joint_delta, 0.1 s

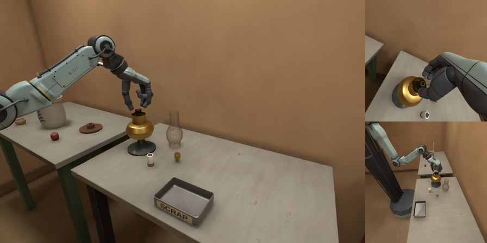R joints -1 9 111 0 -84 0, 618 24 210, 0 0 -100, 100 0 0, 39, tips 19 27 149, 31 85 150, 8 85 150, -13 48 80. Torso joints 720. Camera 212 -694 463, 63 68 -38, 73 -68 -1

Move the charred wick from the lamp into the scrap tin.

R501491482501529499491t500504500i500495500m500494500r500500500
